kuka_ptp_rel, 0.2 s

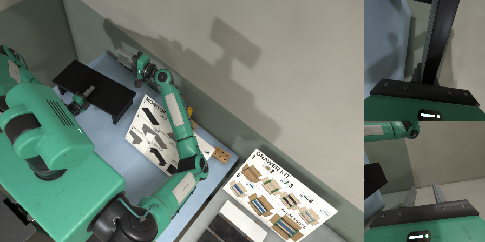R joints 56 1 -58 82 115 -41 -149, 545 276 483, -18 98 0, 0 0 100, 44. L joints 49 61 -122 99 -58 -87 -123, 492 451 121, 98 18 -1, 1 1 100, 16. Torso joints 848. Base. Camera 14 -324 1378, 45 22 -86, 63 -77 14

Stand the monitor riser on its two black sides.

R: PTP_REL {A1 0.00, A2 0.02, A3 -0.02, A4 0.06, A5 -0.02, A6 0.03, A7 0.03}
L: PTP_REL {A1 -1.00, A2 -1.12, A3 0.16, A4 -1.67, A5 0.00, A6 -0.38, A7 0.56}
L: GRIP(0.0)
